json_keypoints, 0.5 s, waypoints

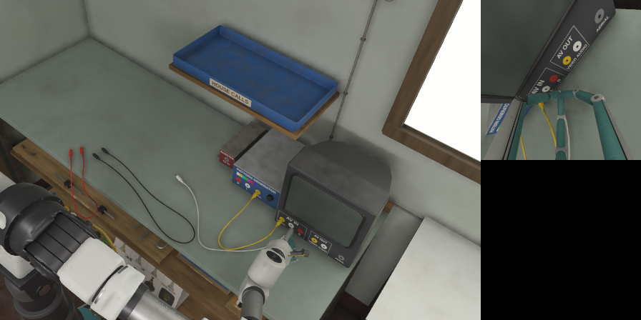R 607 -449 35, 77 11 -63, -62 -8 -78, 0, tips 0 -7 199, 6 3 199, -5 3 200. Base. Camera -183 -690 1283, 58 34 -74, 57 -81 8
{"arm": {"points": [514.9, -462.6, 110.7, 613.6, -448.5, 43.2, 601.2, -450.2, 27.7], "thumb": [0.0, -6.6, 199.5], "index": [5.6, 3.2, 199.4], "middle": [-5.3, 3.1, 199.7]}, "base": [0.0, 0.0, 0.000]}

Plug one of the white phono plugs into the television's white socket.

{"arm": {"points": [516.4, -445.5, 110.7, 622.8, -439.1, 51.8, 596.4, -440.8, 19.0], "thumb": [0.0, -17.6, 199.5], "index": [14.6, 9.2, 199.4], "middle": [-15.3, 9.1, 199.7]}, "base": [0.0, 0.1, 0.000]}
